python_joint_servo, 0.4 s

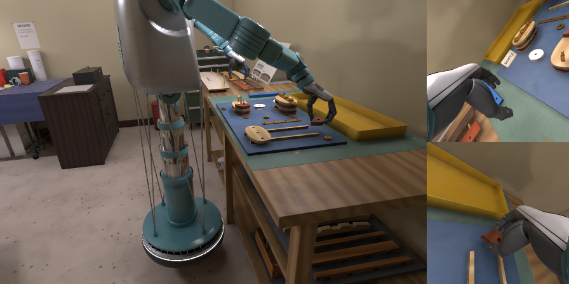R joints 40 56 -63 87 24 -67 92, 478 -445 926, 0 0 -100, 66 -75 0, 33, tips 15 23 124, 21 70 125, 4 73 126. L joints 84 45 -116 115 32 -42 68, 428 134 1000, 0 -1 -100, -85 53 0, 64, tips 15 -7 125, 21 -86 126, 4 -86 125. Torso joints 466. Base. Camera -218 -1164 1266, 32 85 -41, 93 -37 -5
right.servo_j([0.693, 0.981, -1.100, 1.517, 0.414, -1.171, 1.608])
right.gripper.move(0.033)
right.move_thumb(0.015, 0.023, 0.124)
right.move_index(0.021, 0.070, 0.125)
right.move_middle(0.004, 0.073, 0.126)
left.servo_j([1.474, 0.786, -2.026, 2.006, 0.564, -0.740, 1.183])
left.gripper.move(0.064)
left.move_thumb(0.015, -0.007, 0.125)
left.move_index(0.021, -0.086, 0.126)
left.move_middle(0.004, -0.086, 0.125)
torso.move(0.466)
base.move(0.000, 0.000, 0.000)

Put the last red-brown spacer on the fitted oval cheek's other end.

right.servo_j([0.701, 1.102, -1.094, 1.826, 0.446, -1.188, 1.466])
right.gripper.move(0.018)
right.move_thumb(0.015, 0.034, 0.122)
right.move_index(0.020, 0.064, 0.124)
right.move_middle(0.004, 0.068, 0.124)
left.gripper.move(0.065)
left.move_thumb(0.015, -0.006, 0.125)
left.move_index(0.021, -0.087, 0.126)
